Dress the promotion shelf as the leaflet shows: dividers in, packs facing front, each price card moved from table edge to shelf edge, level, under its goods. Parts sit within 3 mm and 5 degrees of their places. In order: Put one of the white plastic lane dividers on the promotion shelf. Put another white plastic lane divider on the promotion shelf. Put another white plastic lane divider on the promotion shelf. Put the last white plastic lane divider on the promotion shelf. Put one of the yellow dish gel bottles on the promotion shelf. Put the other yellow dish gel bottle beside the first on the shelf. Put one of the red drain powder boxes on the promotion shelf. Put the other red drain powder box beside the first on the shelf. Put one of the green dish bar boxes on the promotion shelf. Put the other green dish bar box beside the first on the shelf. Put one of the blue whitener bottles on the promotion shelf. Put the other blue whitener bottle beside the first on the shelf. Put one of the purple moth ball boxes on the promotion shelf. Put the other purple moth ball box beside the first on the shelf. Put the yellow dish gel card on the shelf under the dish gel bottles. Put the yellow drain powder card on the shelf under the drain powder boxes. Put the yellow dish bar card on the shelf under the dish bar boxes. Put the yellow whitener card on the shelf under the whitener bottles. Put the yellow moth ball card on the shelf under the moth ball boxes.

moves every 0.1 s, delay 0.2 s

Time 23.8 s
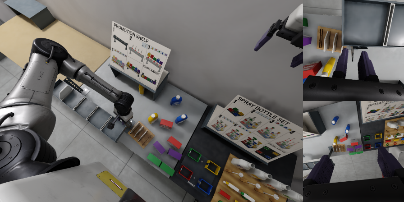C569 R591574316499600500583500444094e601541236 L460679287477594475424499565024e404593329 E534569

L542528479500501500500e549529495
L537535482500501500500e544531489
L528542486e535531485
L518549492e525530483
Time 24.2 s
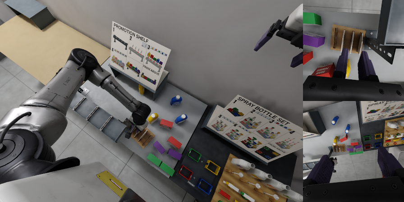C569 R591574316499600500583500444094e601541236 L479690278477594475425499566024e428605330 E534569

L508552496e516529482
L502552499e511527482
L500544500
L499532501
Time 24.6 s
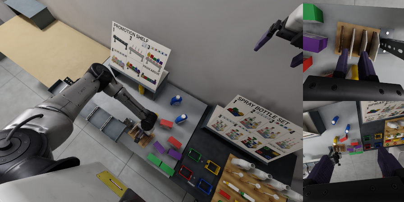C569 R591574316499600500583500444094e601541236 L486711275477594475425500567024e440618323 E534569

L499518501
L500507501
hold
hold
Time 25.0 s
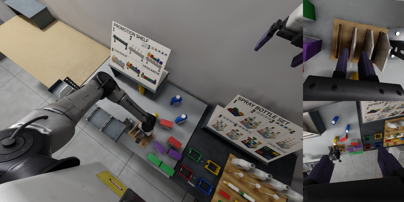C569 R591574316499600500583500444094e601541236 L486723275477594475426500567024e443626317 E534569

hold
L499506500
L499512500
L500515499
L501514499
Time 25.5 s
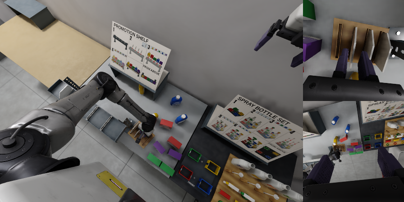C569 R591574316499600500583500444094e601541236 L486724275477594475425500567024e443626317 E534569

L500512500
L499510501
L500506500
hold
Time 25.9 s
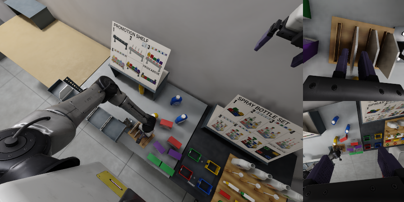C569 R591574316499600500583500444094e601541236 L486729275477594475426500567024e444630314 E534569

hold
hold
L500500500500500500476
hold
hold
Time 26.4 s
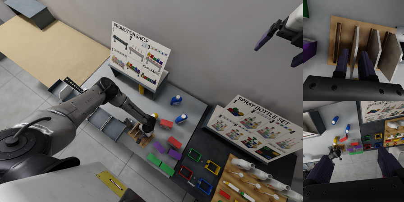C569 R591574316499600500583500444094e601541236 L486731275477594475426500567024e444631313 E534569

hold
hold
hold
hold
hold
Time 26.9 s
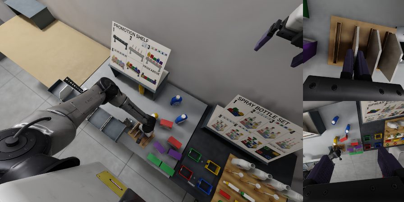C569 R591574316499600500583500444094e601541236 L486731275477594475426500567004e444631313 E534569

hold
L500496500
L500491500
L500486501e498491508
L499481501e497488510
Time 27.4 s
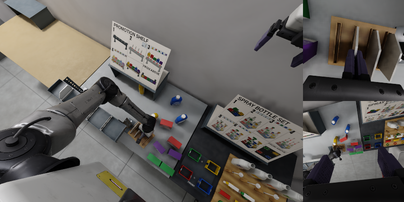C569 R591574316499600500583500444094e601541236 L486730275477594475426500567003e444630313 E534569

L499468500e494482515
L499456500e491477519
L500448500e490474520
L499445501e489472520
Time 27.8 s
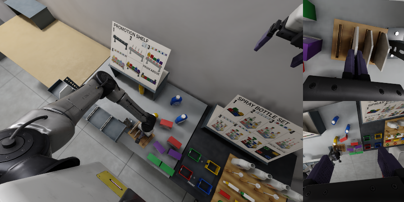C569 R591574316499600500583500444094e602541236 L486719275478594475425500567003e442625318 E534569

L497444504e487470519
L495445508e485468518
L491447514e480466517
L487450521499499500500e473465515
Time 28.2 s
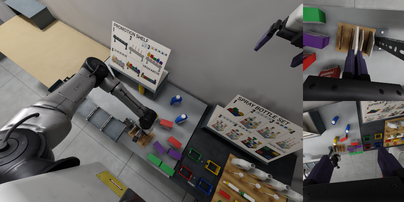C569 R591574316499600500583500444094e601541236 L485699275478594475426500567003e437613326 E534569

L482456529499498500500e466465512
L478462535e461464509
L475471541500498501500
L472479544500498501500
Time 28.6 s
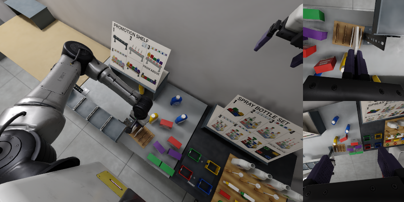C569 R591574316499600500583500444094e602541236 L480678284478594474425501566003e426599332 E534569

L470487546500498500500
L469491546500498500500
L466493545
L463494542500499501500
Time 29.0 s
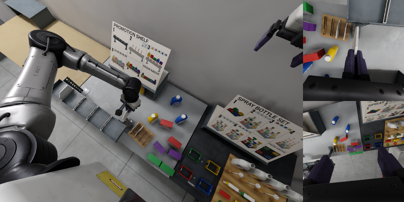C569 R591574316499600500583500444094e602541236 L467668304479594473423501563003e408587332 E534569

L458494537500498500500e464483486
L455493532501498500500
L451493525501498500500
L448494518500498501500
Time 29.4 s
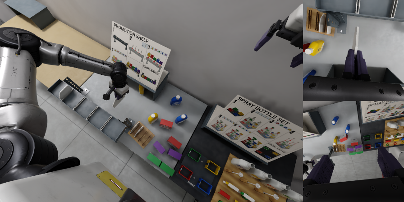C569 R591574316499600500583500444094e601541236 L450665321480594473421501561003e392580327 E534569

L445494512500498501500
L445494506
L444494500500498500500
L444495495
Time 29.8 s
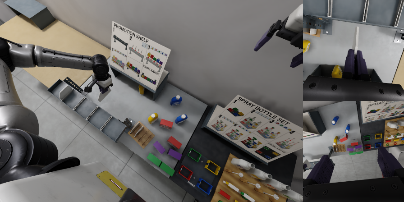C569 R591574316499600500583500444094e602541236 L431662328480594472419500559003e375575316 E534569

L444498493500498500500
L445502492
L446509492500499501500
L449517492500499501500e486496477
